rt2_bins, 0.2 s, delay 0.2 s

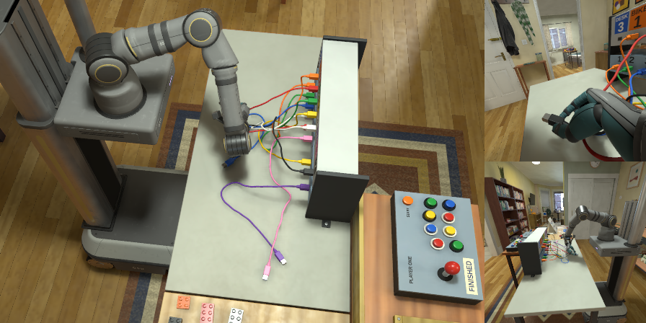R 344 75 66, -62 53 -58, 65 76 0, 4, tips 14 27 104, 13 51 105, 5 37 55. Base. Camera 490 -824 1262, -6 51 -86, 99 12 0

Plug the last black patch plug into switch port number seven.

0 141 100 140 138 140 104 255 128 128 128 128 128 128 128 128 128 128 128 128
